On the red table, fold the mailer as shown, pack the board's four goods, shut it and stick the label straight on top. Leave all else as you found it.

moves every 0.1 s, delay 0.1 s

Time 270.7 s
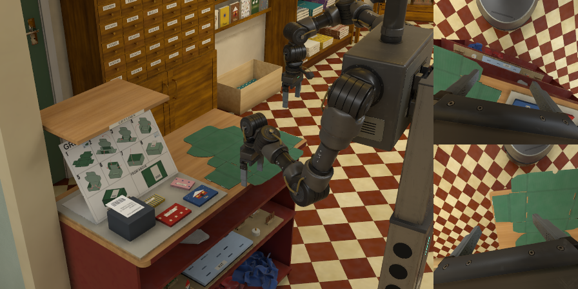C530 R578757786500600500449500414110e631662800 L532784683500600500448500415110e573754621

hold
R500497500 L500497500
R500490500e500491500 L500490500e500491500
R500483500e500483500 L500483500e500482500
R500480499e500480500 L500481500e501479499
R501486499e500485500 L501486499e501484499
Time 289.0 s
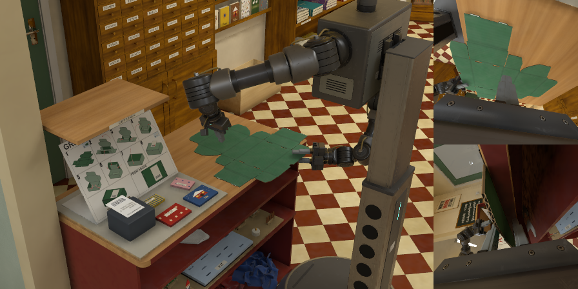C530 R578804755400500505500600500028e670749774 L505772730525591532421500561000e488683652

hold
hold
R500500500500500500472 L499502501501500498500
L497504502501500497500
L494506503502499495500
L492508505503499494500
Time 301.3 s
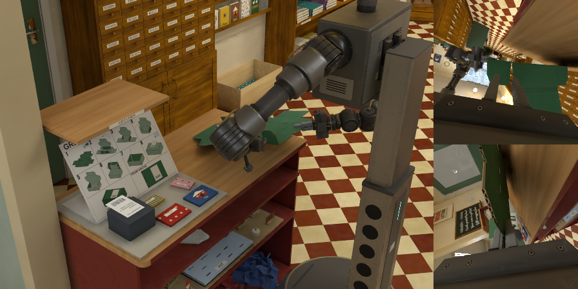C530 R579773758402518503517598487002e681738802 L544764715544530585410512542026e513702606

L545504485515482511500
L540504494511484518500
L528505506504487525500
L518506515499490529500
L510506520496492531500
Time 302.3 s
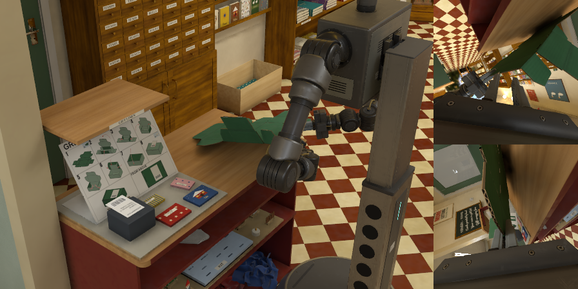C530 R579773759402517503517598487002e680738802 L569768721490526596423437509026e547729603

L508503521494493532500
L508503521494493532500
L507502522494493531500
L505503523495493529500
L500503523496495520500
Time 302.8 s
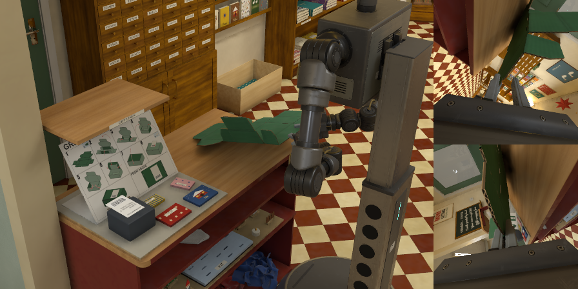C530 R579773759402517503517598487002e680738802 L573770731464524590465407511026e569742616

L495504521498498510500
L491504520
L490504518500500501500
L492503517
L494503515
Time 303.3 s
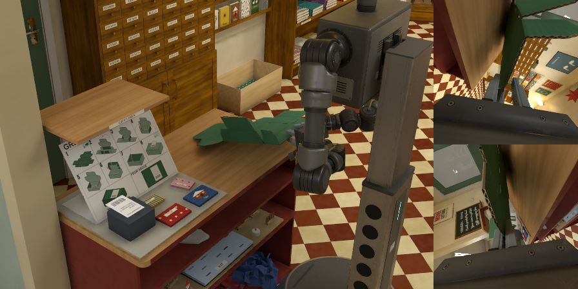C530 R579773759402517503517598487002e680738802 L571772742456519588483402513026e575747627

L496502510
hold
hold
hold
hold
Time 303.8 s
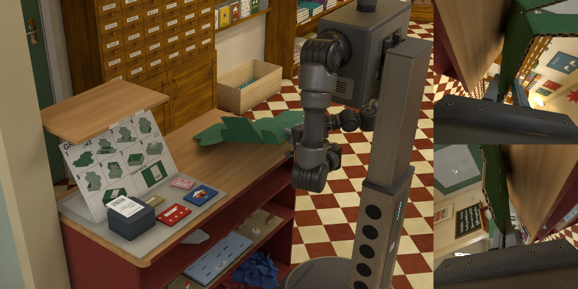C530 R579773759402517503517598487002e680738802 L569773746456519588483402513026e574748630

L500500500500500500474
hold
hold
hold
hold
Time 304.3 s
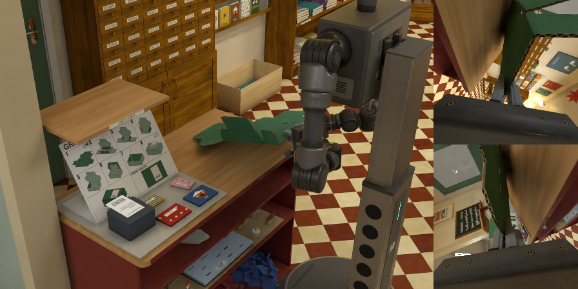C530 R579773759402517503517598487002e680738802 L569773746456519588483402513003e574748630

hold
hold
hold
R500500500500500500519
hold
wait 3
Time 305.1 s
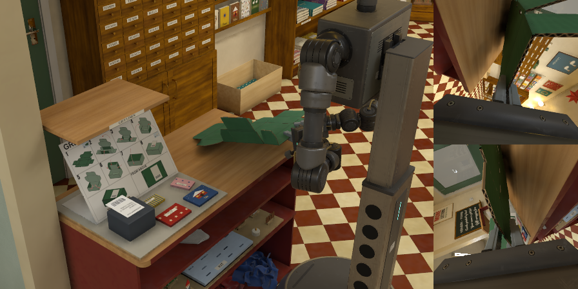C530 R579773759402518503517598487021e680738802 L569773746456520588483402513003e574748630

hold
R507498499
R521496499
R532494499495500499500
R536494500487498498500 L501499500
R532496502478497497500
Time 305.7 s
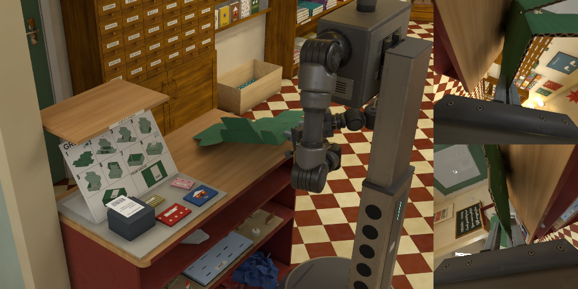C530 R586771758402518503518597485021e686736803 L569773746456520588483402513003e574748630

R524498504472496497500
R516498505468495496500e508476529
R514498505467495496500e504476529
R514498505467495496500
R515498505468495496500
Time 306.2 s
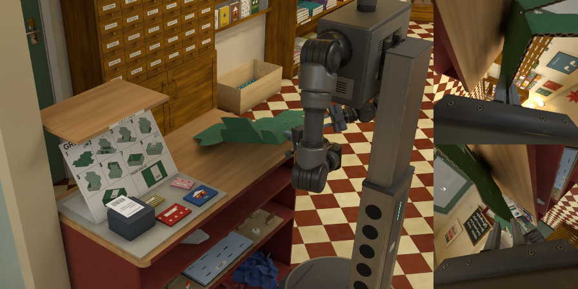C530 R597770760403522487526579444021e693725816 L569773746456520588483402513003e574748630

R515498505468495495500
R515497506467495495500
R514497506467495495500
R513497507468494494500
R511499511473492488500
